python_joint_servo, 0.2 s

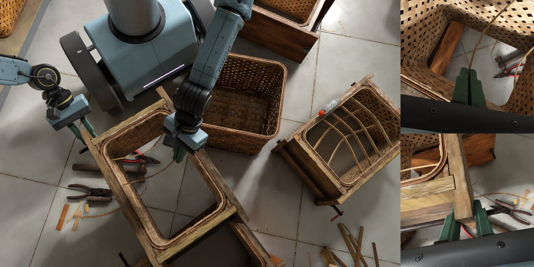R joints 16 63 -87 107 -37 -50 -65, 296 -327 371, 72 0 -70, 0 -100 0, 21. L joints 53 -6 -90 47 -123 36 -17, 497 -135 414, 29 -44 -85, -95 -27 -19, 2. Torso joints 7. Camera 656 -173 1179, -23 16 -96, 54 84 1
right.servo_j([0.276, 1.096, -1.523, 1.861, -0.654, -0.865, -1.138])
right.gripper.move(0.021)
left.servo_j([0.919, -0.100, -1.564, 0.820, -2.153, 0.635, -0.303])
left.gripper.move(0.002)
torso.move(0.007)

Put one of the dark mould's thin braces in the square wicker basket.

right.servo_j([0.278, 1.109, -1.524, 1.887, -0.638, -0.876, -1.151])
right.gripper.move(0.000)
left.servo_j([0.923, 0.094, -1.542, 1.115, -2.250, 0.641, -0.136])
left.gripper.move(0.000)
